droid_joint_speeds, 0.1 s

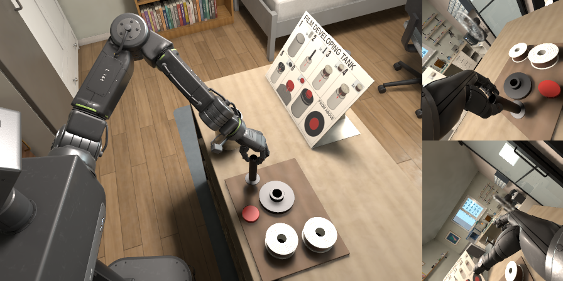R joints 17 25 -5 119 61 -37 75, 550 -130 286, 27 95 14, 96 -27 -1, 81, tips 13 -10 103, 18 89 104, 3 90 105, -11 90 102, -24 88 86. L joints -40 124 27 120 68 -36 61, 508 261 154, 0 0 -100, -99 17 0, 18, tips 13 -23 104, 20 -52 106, 5 -54 106, -8 -33 51, -18 -33 45. Torso joints 697. Base. Camera 446 -227 887, -7 61 -79, 100 -2 -10

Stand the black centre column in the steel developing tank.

[0.00, 0.00, 0.00, 0.00, 0.00, 0.00, 0.00, 0.00, 0.000, 0.000, 0.000, 0.000, 0.000, 0.000, 0.000, 0.000, 0.000, 0.000, 0.000, 0.000, 0.000, 0.000, 0.000, 0.72, -0.22, -0.13, 0.03, 0.50, -0.56, -0.16, 0.96, 0.000, 0.000, 0.000, 0.000, 0.000, 0.000, 0.000, 0.000, 0.000, 0.000, 0.000, 0.000, 0.000, 0.000, 0.000, 0.000, 0.000, 0.000, 0.00]
